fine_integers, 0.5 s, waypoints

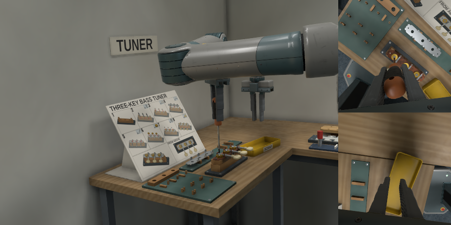R 472 -411 128, -1 0 -100, -99 15 1, 22. L 525 -59 206, 0 0 -100, 64 -77 0, 33. Base. Camera 67 1153 475, 47 -86 -19, -88 -46 -6
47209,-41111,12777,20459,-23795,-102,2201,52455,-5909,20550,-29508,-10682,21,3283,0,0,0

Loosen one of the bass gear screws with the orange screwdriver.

47165,-41159,12815,20456,-23794,-101,2201,52424,-5892,20585,-29955,9293,-2,2289,45,-69,-4
